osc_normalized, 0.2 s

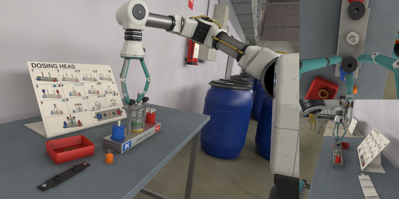R 523 -3 167, 0 -5 -100, -93 36 -2, 37, tips 0 -24 199, 22 13 200, -21 13 199. Base. Camera 113 584 308, 48 -85 -19, -86 -51 9

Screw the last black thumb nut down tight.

[-0.001, -0.002, -0.004, -0.004, 0.039, 0.703, 0.56, 0.000, 0.000, 0.000, 0.000, 0.000, 0.000, 0.000, 0.000, 0.000, 0.000, 0.000, 0.000]
